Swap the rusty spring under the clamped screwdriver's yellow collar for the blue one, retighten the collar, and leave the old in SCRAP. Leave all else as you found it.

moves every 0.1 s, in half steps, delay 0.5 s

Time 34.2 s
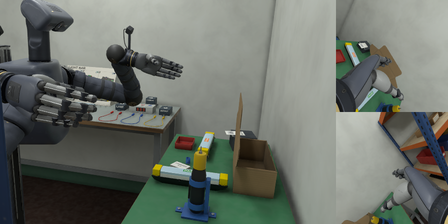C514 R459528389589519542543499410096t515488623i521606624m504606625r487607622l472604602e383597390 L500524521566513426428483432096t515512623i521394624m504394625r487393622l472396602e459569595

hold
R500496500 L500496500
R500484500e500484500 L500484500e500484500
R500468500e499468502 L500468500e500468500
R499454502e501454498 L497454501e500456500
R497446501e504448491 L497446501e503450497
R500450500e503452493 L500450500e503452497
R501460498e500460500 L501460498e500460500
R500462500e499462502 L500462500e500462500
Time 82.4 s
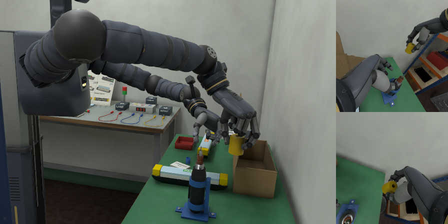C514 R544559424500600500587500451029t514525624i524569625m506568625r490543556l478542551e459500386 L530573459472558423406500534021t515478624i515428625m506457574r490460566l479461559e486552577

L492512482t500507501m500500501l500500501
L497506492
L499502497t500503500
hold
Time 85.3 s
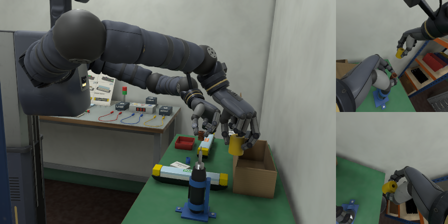C514 R544560424500600501587500451029t514525624i524569625m506568625r490543556l478542551e459500387 L526563456471557423406500535005t515469624i516441626m507456565r490459558l479460552e487547579

L497538625519462505500e452498580
Rt502525492 L498538626519462505500e448500572
L498538626519462505500e447498565
L497538623519460505500e449494560
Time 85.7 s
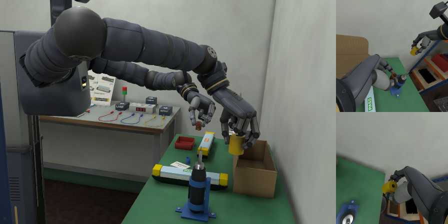C514 R545559424500600500587500451029t516524624i524569625m506568625r490543556l478542551e459499387 L526566484481562423402496521006t516469624i516441626m507455563r490458556l478459551e478550602

L497540623519460507500e449492555
L499540624519462507500e449490549
L499538624519462505500e451488543
Rt501524492i498484495 L497538623521460506500e455490538
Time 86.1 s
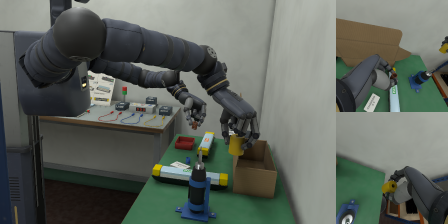C514 R545559424500600501587500451029t516524624i524569625m506568625r490543556l478542551e459499387 L526574511500571430401491492006t516469624i516441626m507455563r490458556l478458551e467549618

L499538624521460506500e457490533
L500538622519462507500e459490529
L501540620517462507500e465488523
L501542614518464505500
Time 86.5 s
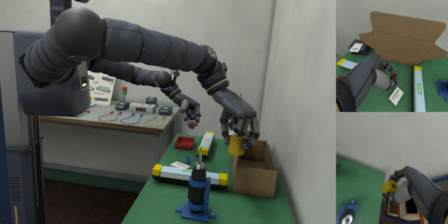C514 R545559424500600501587500451029t516525624i524569625m506568625r490543556l478542551e459499387 L526582538515580442408490462006t516469624i516441626m507455563r490458556l478458551e456547629

L500546605516470504500
L499552590511478504500
L500554573507484503500
L499546547506492500500
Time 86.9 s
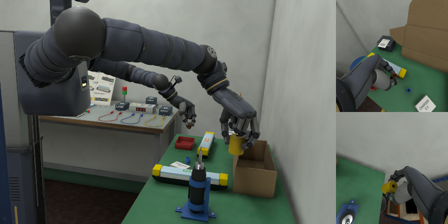C514 R544559424500600500587500451029t514524624i524568625m506568625r490543556l478542551e459499387 L526590566526588460423493436006t516469624i516441626m507455563r490458556l478458551e447545636

Rt504524493 L501532524
L500516511
hold
hold
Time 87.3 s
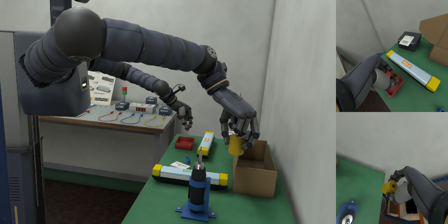C514 R544559424500600500587500451029t514524624i524568625m506568625r490543556l478542551e459499387 L526601588529592474438498422006t516469624i516441626m507455563r490458556l478458551e441545638

hold
L501512498500498500500
L499526497
L496540499
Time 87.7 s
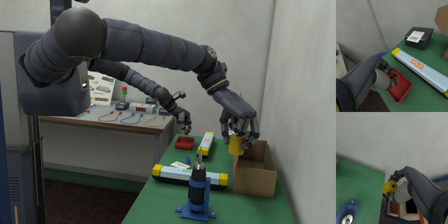C514 R545559424500600500587500451029t515524624i524568625m506568625r490543556l478542551e459499387 L526607593530593477440500420006t516469624i516441626m507455563r490458556l478458551e439546639

L498548499e505514491
L498546499e507512492
L500532500500498500500t500487497r500499500
L498516499
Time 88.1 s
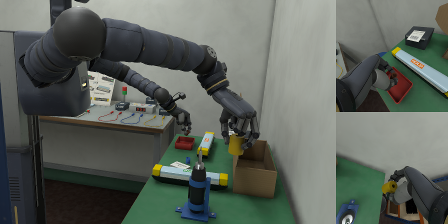C514 R544559424500600500587500451029t515524624i524568625m506568625r490543556l478542551e459499387 L526610593530593477440500420006t516469624i516441626m507455563r490458556l478458551e440547638

hold
hold
hold
L500500500
